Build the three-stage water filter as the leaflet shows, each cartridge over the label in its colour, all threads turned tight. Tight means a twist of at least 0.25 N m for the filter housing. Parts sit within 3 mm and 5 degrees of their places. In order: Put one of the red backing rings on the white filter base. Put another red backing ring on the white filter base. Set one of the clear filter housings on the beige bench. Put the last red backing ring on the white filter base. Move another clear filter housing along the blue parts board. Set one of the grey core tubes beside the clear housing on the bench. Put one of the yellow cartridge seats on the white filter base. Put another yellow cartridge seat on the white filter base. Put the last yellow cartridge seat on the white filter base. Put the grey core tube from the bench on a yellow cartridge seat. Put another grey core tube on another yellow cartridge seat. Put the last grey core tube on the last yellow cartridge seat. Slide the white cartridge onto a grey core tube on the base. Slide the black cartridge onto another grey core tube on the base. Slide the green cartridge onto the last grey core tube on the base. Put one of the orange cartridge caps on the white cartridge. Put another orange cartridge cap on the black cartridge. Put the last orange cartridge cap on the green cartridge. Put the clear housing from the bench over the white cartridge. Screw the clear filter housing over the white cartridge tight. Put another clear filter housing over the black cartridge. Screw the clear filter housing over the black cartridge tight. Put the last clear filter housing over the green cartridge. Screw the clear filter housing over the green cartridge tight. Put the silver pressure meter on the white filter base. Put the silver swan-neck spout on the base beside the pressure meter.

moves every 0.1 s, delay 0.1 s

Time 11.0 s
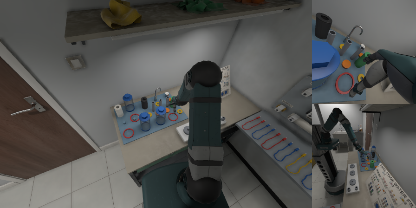C549 R538692404500600500503500600096t515491624i524603625m506604625e540562333 E490549

R502548498
R502542498
R501530498
R501519498
R501508500
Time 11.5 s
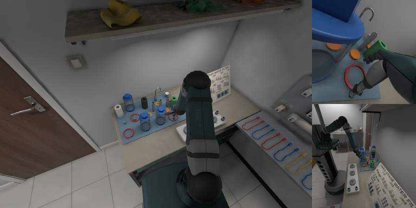C549 R539712403500600500503500600096t515490624i524603625m506604625e541577342 E490549

R500502500
hold
hold
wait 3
R501504500
R501508500
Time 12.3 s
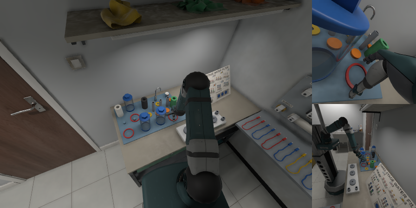C549 R539713403500600500503500600096t515490624i524603625m506604625e541578343 E490549

R501509500
R501508500
R500507500
R500505500
hold
